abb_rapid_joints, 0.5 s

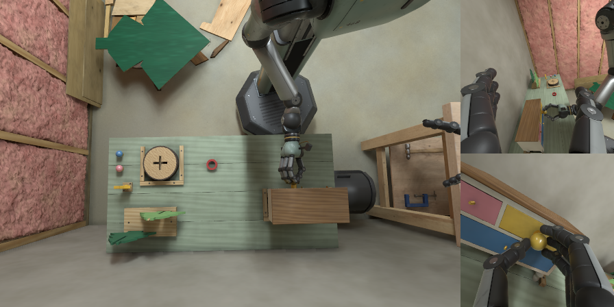R joints -23 2 -21 92 35 20 63, 496 -212 148, 97 -23 0, -19 -81 55, 23, tips 0 -19 145, 23 14 146, 0 22 147, -23 13 145. L joints 45 42 -24 105 -65 39 127, 498 54 558, -13 -99 -7, -94 14 -32, 126, tips 0 76 145, 23 -74 147, 0 -74 147, -23 -74 147. Torso joints 936. Base. Camera 441 -456 1190, -10 3 -99, 25 97 0
T_ROB_R: MoveAbsJ [-22.8,2.0,-20.6,92.0,35.4,20.4,62.7], vmax, fine, tool0;
T_ROB_R: g_MoveTo 23.4;
T_ROB_R: Set_thumb [0.0,-18.8,144.6];
T_ROB_R: Set_index [23.0,13.5,145.5];
T_ROB_R: Set_middle [0.0,22.2,147.0];
T_ROB_R: Set_ring [-23.0,13.2,145.4];
T_ROB_L: MoveAbsJ [44.7,42.2,-24.1,104.7,-64.6,39.0,126.8], vmax, fine, tool0;
T_ROB_L: g_MoveTo 126.1;
T_ROB_L: Set_thumb [0.0,75.7,144.9];
T_ROB_L: Set_index [23.0,-74.1,146.5];
T_ROB_L: Set_middle [0.0,-74.1,146.5];
T_ROB_L: Set_ring [-23.0,-74.1,146.5];
Set_torso [935.7];
Set_base [0.0,0.0,0.0];

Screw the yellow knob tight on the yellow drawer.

T_ROB_R: MoveAbsJ [-25.6,-6.9,-9.1,93.5,20.2,23.6,116.3], vmax, fine, tool0;
T_ROB_R: g_MoveTo 22.5;
T_ROB_R: Set_thumb [0.0,-19.7,144.7];
T_ROB_R: Set_index [23.0,14.2,145.6];
T_ROB_R: Set_middle [0.0,23.5,147.1];
T_ROB_R: Set_ring [-23.0,13.8,145.4];
T_ROB_L: MoveAbsJ [44.6,42.3,-24.2,104.7,-64.6,39.0,126.6], vmax, fine, tool0;
Set_torso [936.5];
Set_base [0.1,0.0,0.0];
